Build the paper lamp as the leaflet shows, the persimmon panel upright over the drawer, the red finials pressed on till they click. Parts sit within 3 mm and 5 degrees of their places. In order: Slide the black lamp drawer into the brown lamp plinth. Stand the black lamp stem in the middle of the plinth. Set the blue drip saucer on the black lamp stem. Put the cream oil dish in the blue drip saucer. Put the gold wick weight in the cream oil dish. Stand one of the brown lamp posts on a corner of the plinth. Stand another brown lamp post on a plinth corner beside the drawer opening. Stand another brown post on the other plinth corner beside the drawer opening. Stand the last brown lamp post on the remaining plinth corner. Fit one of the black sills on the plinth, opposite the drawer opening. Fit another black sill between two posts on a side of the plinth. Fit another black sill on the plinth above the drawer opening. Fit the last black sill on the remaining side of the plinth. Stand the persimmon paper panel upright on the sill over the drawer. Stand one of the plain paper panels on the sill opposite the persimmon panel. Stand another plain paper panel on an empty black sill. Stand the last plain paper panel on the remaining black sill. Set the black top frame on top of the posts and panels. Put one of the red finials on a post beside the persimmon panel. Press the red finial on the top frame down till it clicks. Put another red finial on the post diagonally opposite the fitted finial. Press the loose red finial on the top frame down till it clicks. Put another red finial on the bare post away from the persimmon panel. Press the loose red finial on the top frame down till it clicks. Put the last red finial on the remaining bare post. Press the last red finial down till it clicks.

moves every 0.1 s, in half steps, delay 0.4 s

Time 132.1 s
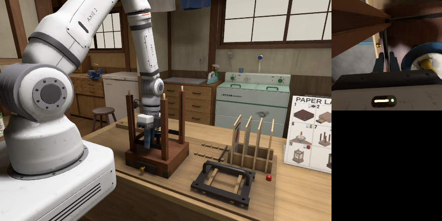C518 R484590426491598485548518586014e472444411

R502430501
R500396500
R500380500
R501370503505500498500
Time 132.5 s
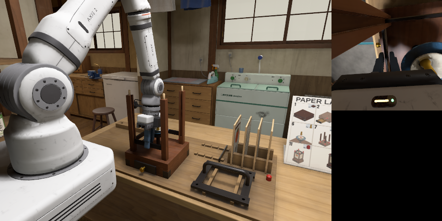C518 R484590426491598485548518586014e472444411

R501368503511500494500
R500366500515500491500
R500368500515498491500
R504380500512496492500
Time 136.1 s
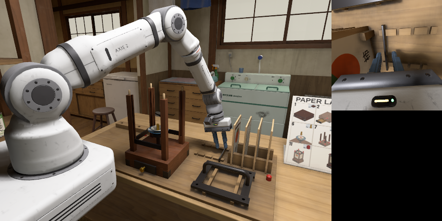C518 R564608452521597488415524547026e504483417

hold
hold
hold
hold
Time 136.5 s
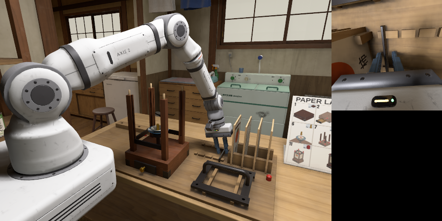C518 R565612451521597488415524547026e505486417

hold
hold
hold
R490468502
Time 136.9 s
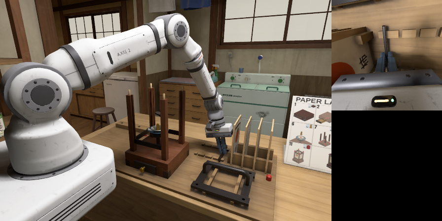C518 R565612451521597488415524547006e505487417

R481432503
R468390503
R459376499500500504500
R454374500503500508500
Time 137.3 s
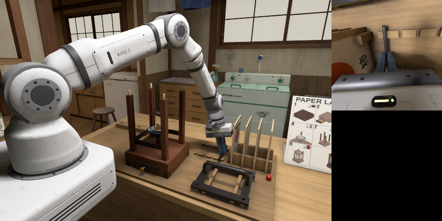C518 R565612451521597488415524548005e505487417

R450372495505500509500
R448372490504500511500
R447374486504500511500
R447376481502500510500
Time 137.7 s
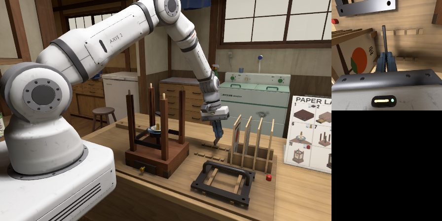C518 R558590452520597489415522547005e499470414

R444376473503500508500
R442376468505500509500
R438380467504500511500
R429390463504500511500
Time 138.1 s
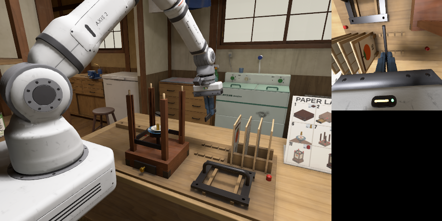C518 R547563450514599493414515548005e487450405

R415406461504500511500
R400438459502500510500
R397474462503500508500
R420512474503500508500
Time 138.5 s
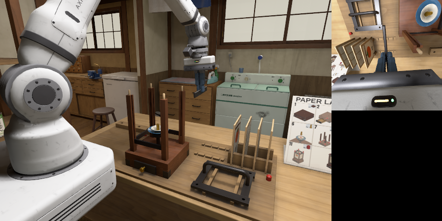C518 R534537443508600496413509549005e473434392

R450534485
R479530493
hold
hold
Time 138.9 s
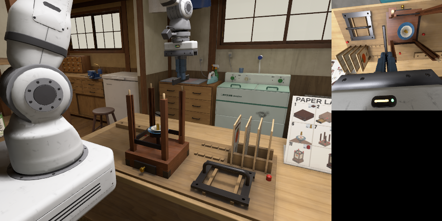C518 R514527435502600499413502549005e457424378

hold
R500500500
hold
hold
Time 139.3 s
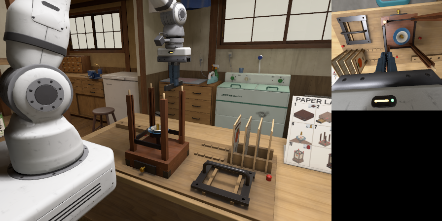C518 R509532434500600500413501549005e455423377

R500502500
R499506502
R499510502
R499512502
R497512501
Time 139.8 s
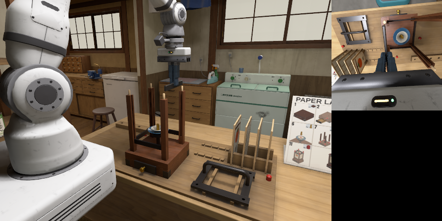C518 R509531434501600500413501549005e455423377

R497510501
R500510500
R500512500
R500512500
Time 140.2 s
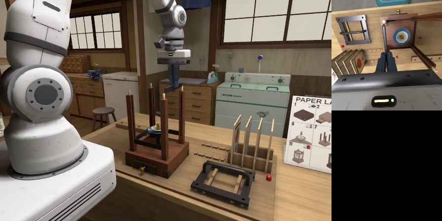C518 R509534434501600500413501549005e456423378

R500510500
R500510500
R500512500
R500508500
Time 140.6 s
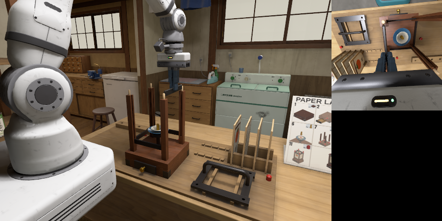C518 R509536434500600500413501549005e457424379

hold
hold
R500528500502500501509
R500558500
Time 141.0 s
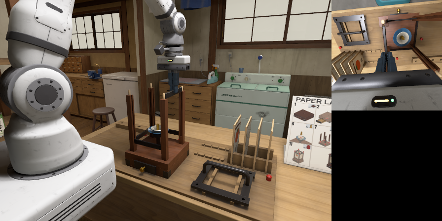C518 R509539434500600500413501549005e458424380

R500576500
R500580500501502503500
R498582499508502512500
R500582500514500523500
